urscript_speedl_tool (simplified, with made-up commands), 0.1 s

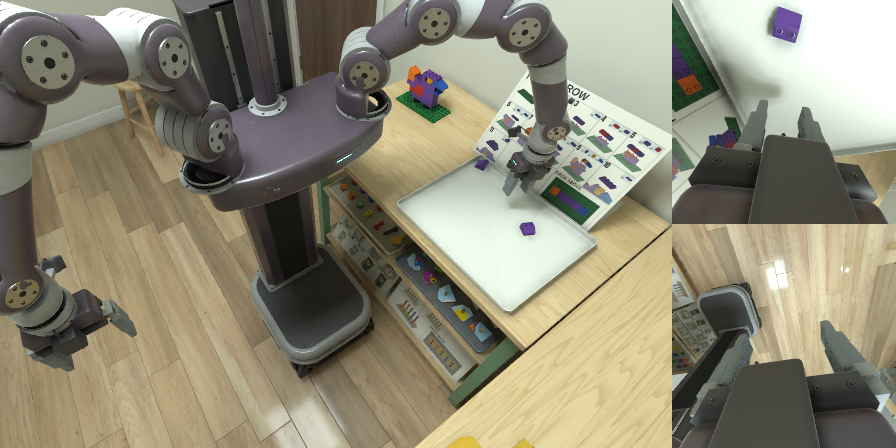R -418 630 220, 0 100 0, -83 0 -55, 94. L 489 783 705, -1 100 1, -98 -1 -19, 43. Base. Camera 866, -1 80 60, 100 2 0

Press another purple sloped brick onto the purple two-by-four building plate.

right: speedl(in_tool([0.000, 0.000, 0.000, 0.00, 0.00, 0.00]), a=5)
right: rq_move(0)
left: speedl(in_tool([0.207, -0.039, 0.058, 0.01, -0.01, 0.12]), a=5)
left: rq_move(139)
set_base([0.000, 0.000, 0.00])
